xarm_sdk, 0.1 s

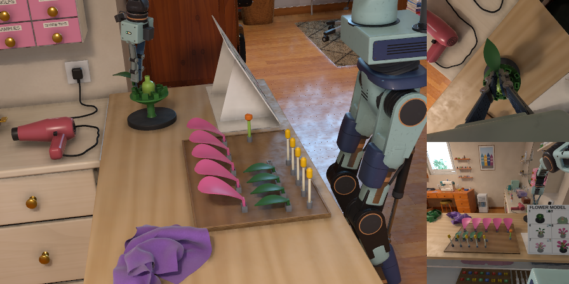R 756 -107 933, 14 -7 -99, -52 -86 -1, 8. Base. Camera 650 1708 1527, -6 -90 -42, -99 10 -7
arm.set_servo_cartesian([756.0, -106.5, 933.5, -179.6, -8.9, -31.3])
arm.set_gripper_position(47)
base.move(0.0, 0.0, 0.0)

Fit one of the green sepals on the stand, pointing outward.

arm.set_servo_cartesian([756.3, -107.5, 930.5, -179.6, -8.9, -31.3])
arm.set_gripper_position(0)
base.move(-0.1, -0.1, 0.0)
